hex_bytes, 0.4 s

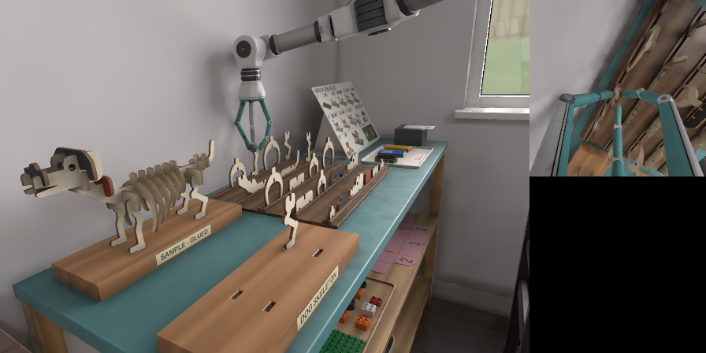R -43 235 1096, 0 100 0, 85 0 -53, 23, tips 0 -18 199, 16 9 200, -16 9 200. Base. Camera 342, -1 29 96, 100 5 0

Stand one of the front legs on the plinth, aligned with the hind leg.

800800800800800800FFF8008E77E77837A97FF8807B37FB800800800
